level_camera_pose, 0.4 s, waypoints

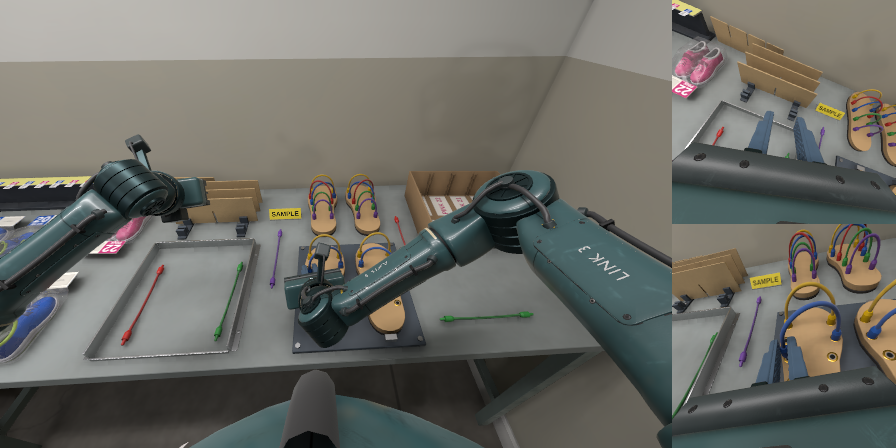R -59 470 378, -20 49 85, 97 0 23, 11. L -306 325 448, -18 63 75, 97 -2 24, 30. Base. Camera 538, 0 66 75, 100 0 0
R485617345480549585597500523011 L424581362482563575597498524030 B500500500

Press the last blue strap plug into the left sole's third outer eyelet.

R485621345480549585597500523000 L424581362483563576597499523030
